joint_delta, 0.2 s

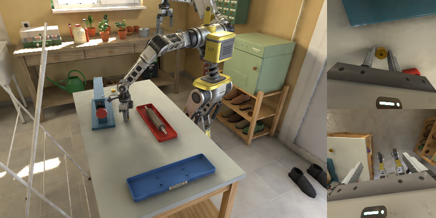R joints 126 3 -100 67 -54 97 -117, 436 31 412, 0 0 -100, 0 -100 0, 110. L joints 67 116 -123 82 116 -40 -4, 54 656 16, 0 0 -100, 71 -70 0, 34. Torso joints 430. Base. Camera -908 1183 720, 66 -56 -51, -65 -76 0

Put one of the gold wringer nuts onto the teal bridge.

L500500500500500500500466 B500500500
